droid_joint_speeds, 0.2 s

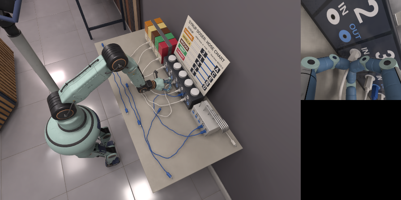R joints -5 52 109 6 -51 57, 673 44 52, 91 1 -42, 22 -86 46, 2, tips 0 -11 133, 5 3 129, -9 6 133. Torso joints 316. Base. Camera 246 -564 1086, 20 45 -87, 91 -40 -1

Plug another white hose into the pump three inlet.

[0.00, 0.00, -0.01, 0.00, 0.00, 0.00, 1.00, 0.000, -0.021, 0.013, 0.024, 0.015, 0.024, -0.024, 0.014, 0.024, 0.000, -0.002, 0.000, 0.00]
